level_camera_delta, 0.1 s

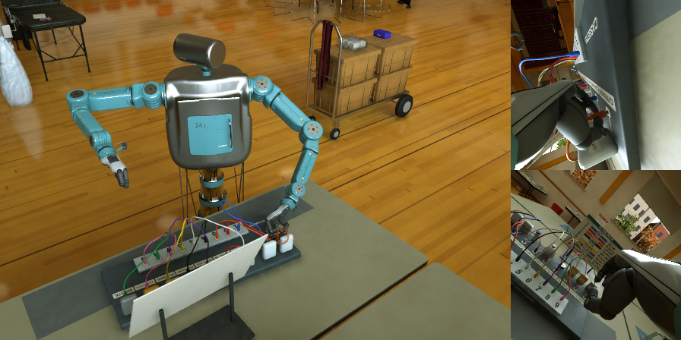R -486 951 1382, 21 93 -31, 52 -38 -77, 6, tips 18 32 106, 18 62 108, 6 44 74. L 94 1194 1382, 13 57 -81, 99 0 16, 1, tips 17 -35 106, 19 -57 109, 7 -45 62. Base. Camera 1244, 0 53 85, 100 0 0

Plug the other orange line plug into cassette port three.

R500500500500500500501t500500500i500500500m500500500 L502503505508500501499t503486493i503514489m500500500 B500500500
